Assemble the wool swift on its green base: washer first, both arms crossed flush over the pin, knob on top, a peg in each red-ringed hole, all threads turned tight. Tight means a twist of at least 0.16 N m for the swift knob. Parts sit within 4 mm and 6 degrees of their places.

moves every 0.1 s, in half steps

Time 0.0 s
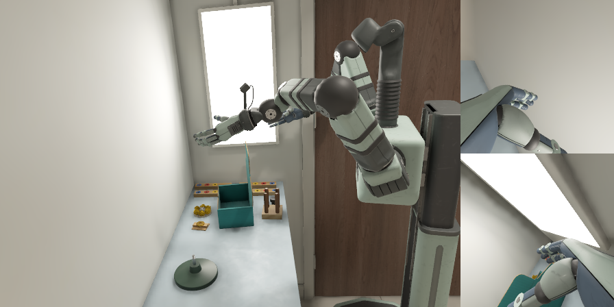C520 R545590600420507440447539575081t513490603i518589604m503590605r489590602e611529578 L480566502427510568560462570081t513510603i518411604m503411605r489410602e557538434

R502498499 L502498499
R489488498e502496489
R468470495e495492470
R447452495e481492450
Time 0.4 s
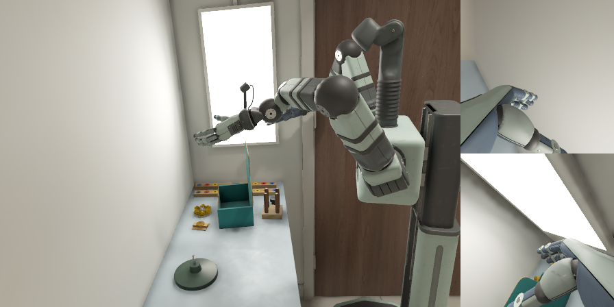C520 R541586600420506440446539575081t513490603i518589604m503590605r489590602e611528575 L480566502427510568560462570081t513510603i518411604m503411605r489410602e557538434

R433442494e468496439
R433442494
R442450494
R464464497
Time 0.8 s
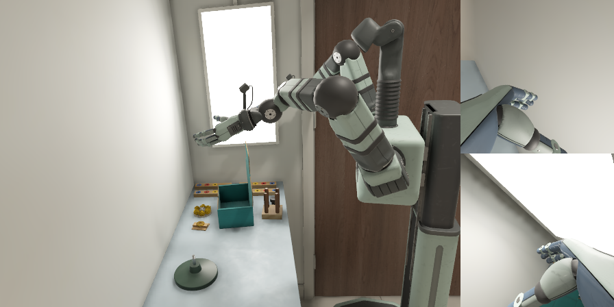C520 R528575599421507440446539575081t513490603i518589604m503590605r489590602e606527564 L479566502427510568560462570081t513510603i518411604m503411605r489410602e557538434

R487482499
hold
hold
R502500499
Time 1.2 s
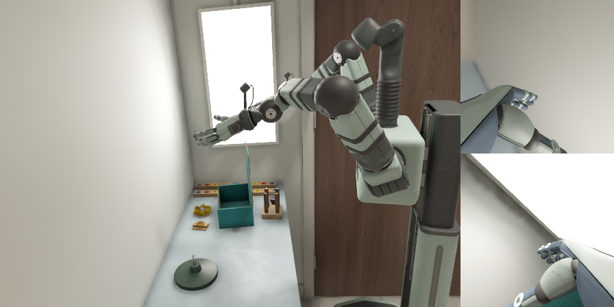C520 R527574598420507440446539575081t513490603i518589604m503590605r489590602e605527563 L480566502427510568560462570081t513510603i518411604m503411605r489410602e557538434

hold
R502498499
R502490499e496492500 L504490499e498492501
R502474499e496478500 L504474499e498478501
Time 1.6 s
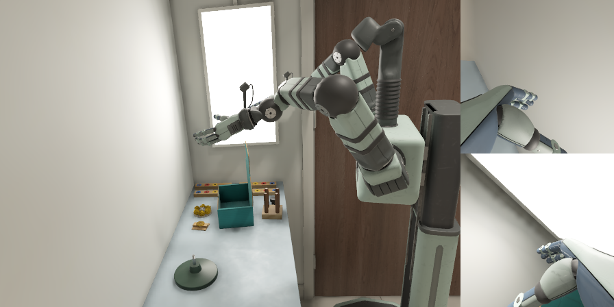C520 R527573598420507440447539575081t513490603i518589604m503590605r489590602e605527562 L480566502427510568560462570081t513510603i518411604m503411605r489410602e557538434

R504460499e498464501 L504458499e498462501
R504448500e501456497 L502448499e501456502
R504444500e501456497 L502444499e503454501
R502450499e499458498 L502450499e500458500
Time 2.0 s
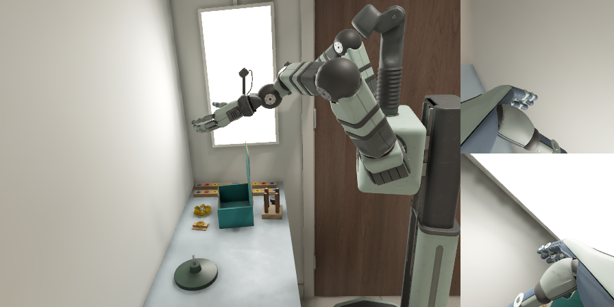C520 R527564599420507440446539575081t513490603i518589604m503590605r489590602e606518562 L480556502427510568560462570081t513510603i518411604m503411605r489410602e558529434

R501458497e496458501 L502458499e496460501
R502460499e497458503 L502460499e496458501
R502456499e497458503 L502456499e498456501
R502456499e498458501 L504454499e498456501
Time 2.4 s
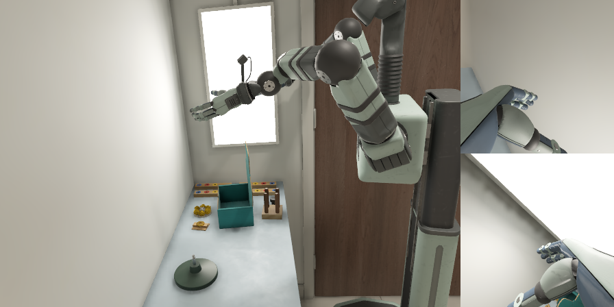C520 R527553599420507440446539575081t513490603i518589604m503590605r489590602e606509562 L480546502427510568560462570081t513510603i518411604m503411605r489410602e557520434

R504458499e496458501 L504458499e496458501
R504470499e492462507 L504470499e493462503
Re492478507 Le494478502
hold
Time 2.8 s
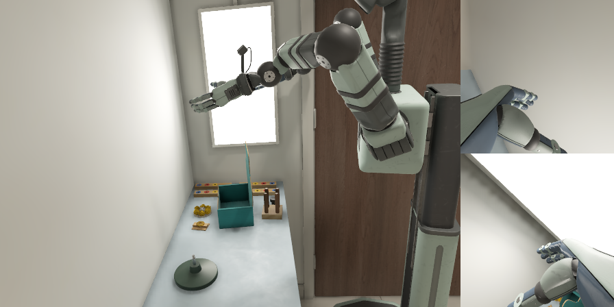C520 R527549598420507440446539575081t513490603i518589604m503590605r489590602e605502563 L480541502427510568560462570081t513510603i518411604m503411605r489410602e557513434

hold
hold
hold
R504496499 B500501501
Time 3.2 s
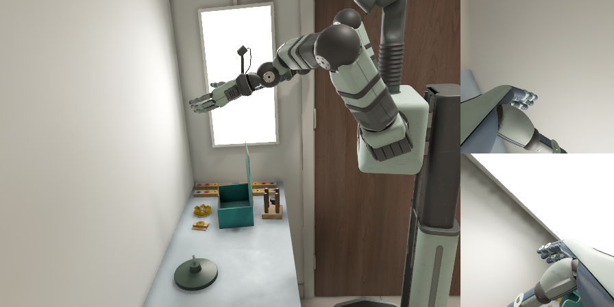C520 R527549598420507440446539575081t513490603i518589604m503590605r489590602e605502563 L480541502427510568560462570081t513510603i518411604m503411605r489410602e557513434

B502506508
B505517521
B508530536
B511542550
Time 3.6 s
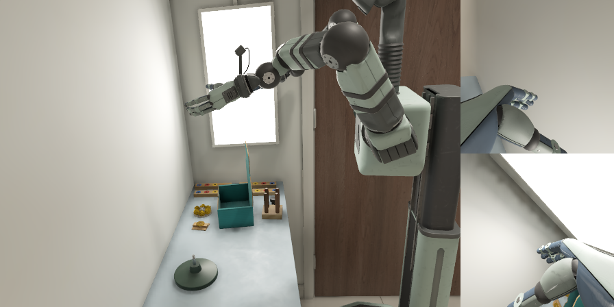C520 R516549586425506434441539571081t513490603i518589604m503590605r489590602e598502555 L476541486422510562555463575081t513510603i518411604m503411605r489410602e557513425

B513551562
B514557570
B514561574
B514561575
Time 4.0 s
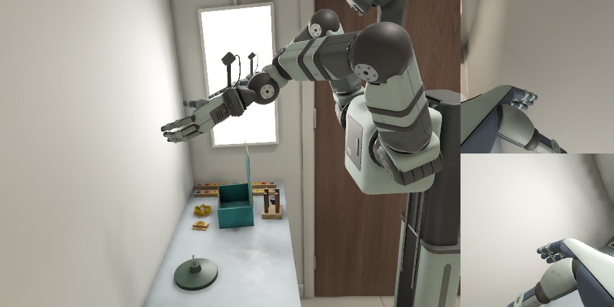C520 R491549543438507422430539560081t513490603i518589604m503590605r489590602e577502528 L469542438413510548541461583081t513510603i518411604m503411605r489410602e561513392

B513560574
B512555567
B511548558
B510538547
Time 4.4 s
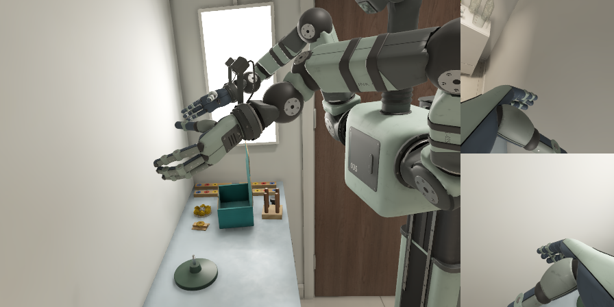C520 R474548489456507411419539543081t513490603i518589604m503590605r489590602e561502497 L475541382405510528522461590081t513510603i518411604m503411605r489410602e573513360

B507526533
B504514517
hold
hold
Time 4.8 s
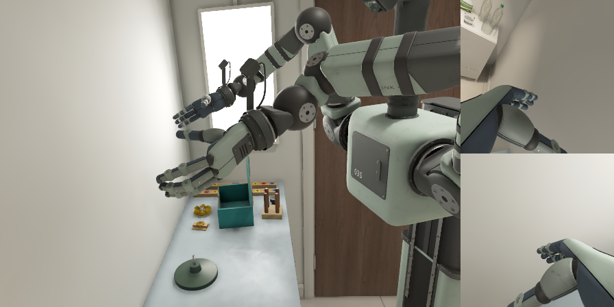C520 R471549479460507409417539540081t513490603i518589604m503590605r489590602e557502486 L477541372403510524518462591081t513510603i518411604m503411605r489410602e577513351

hold
hold
hold
hold
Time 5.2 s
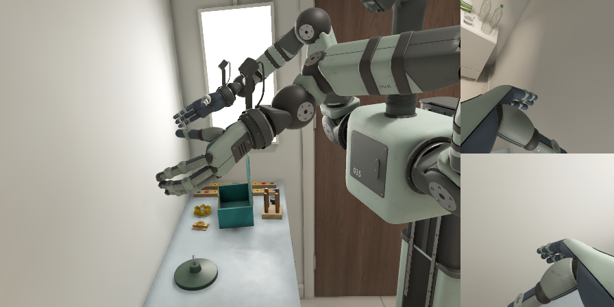C520 R471549480460507409417539540081t513490603i518589604m503590605r489590602e557502486 L477541372403510524518462591081t513510603i518411604m503411605r489410602e577513351

hold
hold
hold
Rm500498500
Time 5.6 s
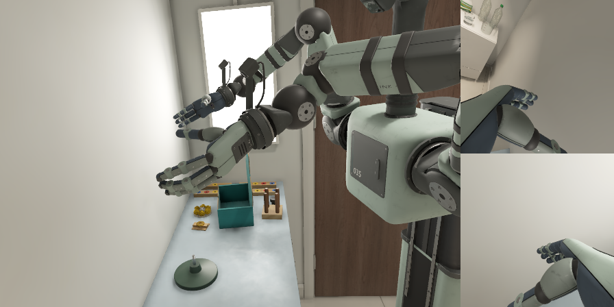C520 R471549480460507409417539540081t513490603i518589604m503590605r489590602e557502486 L477541372403510524518462591081t513510603i518411604m503411605r489410602e577513350

Ri498500500m500484499r500491501
Ri496500500m500463488r500464495
Ri496500500m501453468r502446473
Ri497500500m502463463r502455456
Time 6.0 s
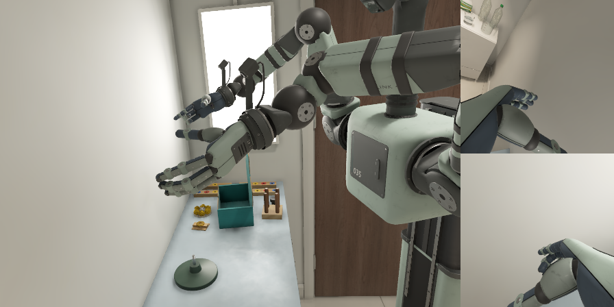C520 R471549479460507409417539540065t513490603i514589604m504546586r490544589e557502486 L477541372403510524518462591081t513510603i518411604m503411605r489410602e577513350

Rm502483472r502479462
Rr501496480
Rm500498494r500499494
Rm500500496r500500495
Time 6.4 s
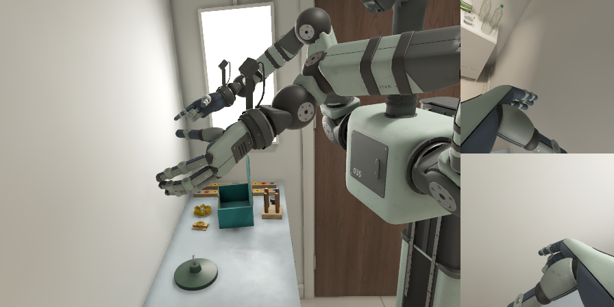C520 R471549480460507409417539540060t513489603i513589604m505536565r492533559e557502486 L477541372403510524518462591081t513510603i518411604m503411605r489410602e577513350

R501514508503504497500t500503501i500497501
R501540519509510490500t500507501i500493501
R500564534515518483500t500510501i500490501
R498576544518522480500t500511500i500490500
